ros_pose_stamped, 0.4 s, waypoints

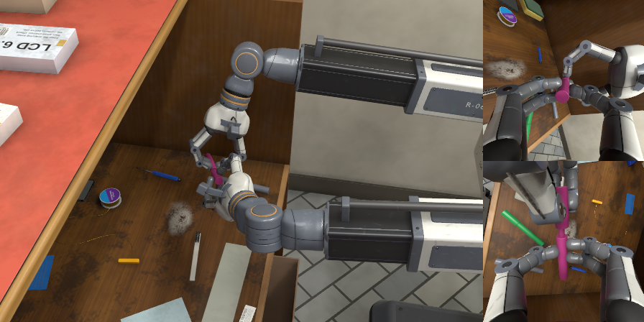R 724 -28 144, 25 38 -89, 89 28 37, 8, tips 0 -14 130, 12 11 129, -12 10 131. L 703 10 163, 52 -77 -36, -32 -57 76, 7, tips 0 14 129, 12 -10 130, -12 -10 131. Camera 503 770 949, 14 -71 -69, -98 -19 0
right_pose: {position: {x: 0.7238, y: -0.0282, z: 0.1441}, orientation: {x: -0.552, y: -0.800, z: -0.235, w: 0.006}}
right_gripper: {position: 0.0079}
right_thumb: {thumb_x: 0.0000, thumb_y: -0.0142, thumb_z: 0.1297}
right_index: {index_x: 0.0115, index_y: 0.0113, index_z: 0.1292}
right_middle: {middle_x: -0.0115, middle_y: 0.0104, middle_z: 0.1309}
left_pose: {position: {x: 0.7035, y: 0.0102, z: 0.1633}, orientation: {x: 0.824, y: -0.013, z: 0.323, w: 0.465}}
left_gripper: {position: 0.0075}
left_thumb: {thumb_x: 0.0000, thumb_y: 0.0145, thumb_z: 0.1295}
left_index: {index_x: 0.0115, index_y: -0.0104, index_z: 0.1303}
left_middle: {middle_x: -0.0115, middle_y: -0.0098, middle_z: 0.1307}

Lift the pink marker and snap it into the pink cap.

right_pose: {position: {x: 0.7206, y: -0.0215, z: 0.1466}, orientation: {x: -0.552, y: -0.800, z: -0.235, w: 0.007}}
right_gripper: {position: 0.0000}
right_thumb: {thumb_x: 0.0000, thumb_y: -0.0051, thumb_z: 0.1242}
right_index: {index_x: 0.0115, index_y: 0.0033, index_z: 0.1250}
right_middle: {middle_x: -0.0115, middle_y: 0.0015, middle_z: 0.1258}
left_pose: {position: {x: 0.7067, y: 0.0039, z: 0.1605}, orientation: {x: 0.824, y: -0.013, z: 0.323, w: 0.465}}
left_gripper: {position: 0.0000}
left_thumb: {thumb_x: 0.0000, thumb_y: 0.0036, thumb_z: 0.1234}
left_index: {index_x: 0.0115, index_y: -0.0004, index_z: 0.1252}
left_middle: {middle_x: -0.0115, middle_y: -0.0009, middle_z: 0.1265}
